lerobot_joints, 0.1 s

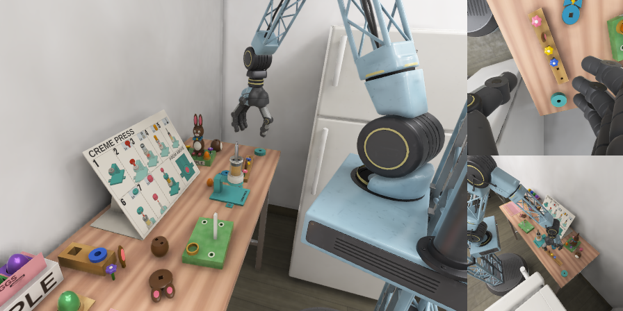R joints 18 24 -8 116 5 39 -27, 581 -240 206, 1 0 -100, 100 -4 1, 78, tips 0 -52 176, 30 57 178, 0 49 178, -30 56 178. Torso joints 581. Base. Camera 54 672 603, 50 -74 -45, -82 -57 3
{"j1.pos": 17.8, "j2.pos": 24.3, "j3.pos": -8.3, "j4.pos": 116.2, "j5.pos": 5.4, "j6.pos": 39.3, "j7.pos": -27.3, "grip.pos": 51, "thumb_x.pos": 0.0, "thumb_y.pos": -51.7, "thumb_z.pos": 176.1, "index_x.pos": 30.3, "index_y.pos": 56.8, "index_z.pos": 178.1, "middle_x.pos": 0.0, "middle_y.pos": 49.3, "middle_z.pos": 178.0, "ring_x.pos": -30.3, "ring_y.pos": 56.4, "ring_z.pos": 178.4, "t1.pos": 581.4, "forward.pos": 0.0, "left.pos": 0.0, "turn_left.pos": 0.0}

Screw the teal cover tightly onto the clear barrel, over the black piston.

{"j1.pos": 22.6, "j2.pos": 29.0, "j3.pos": -7.4, "j4.pos": 111.1, "j5.pos": 5.8, "j6.pos": 39.7, "j7.pos": -38.3, "grip.pos": 51, "thumb_x.pos": 0.0, "thumb_y.pos": -52.2, "thumb_z.pos": 176.1, "index_x.pos": 30.3, "index_y.pos": 53.8, "index_z.pos": 178.1, "middle_x.pos": 0.0, "middle_y.pos": 49.7, "middle_z.pos": 178.0, "ring_x.pos": -30.3, "ring_y.pos": 53.4, "ring_z.pos": 178.4, "t1.pos": 581.2, "forward.pos": 0.2, "left.pos": 0.0, "turn_left.pos": 0.0}
